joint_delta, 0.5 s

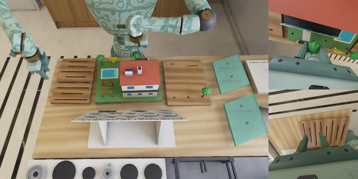R joints 91 65 -103 103 -121 90 96, 439 -362 171, 0 0 -100, -99 -11 0, 38. L joints 74 28 -98 125 -147 105 68, 293 74 127, -1 0 -100, 3 -100 -1, 41. Torso joints 410. Base. Camera 938 72 878, -49 -1 -87, 1 100 -2

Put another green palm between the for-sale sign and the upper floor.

L473371497388486497522495 B500500500
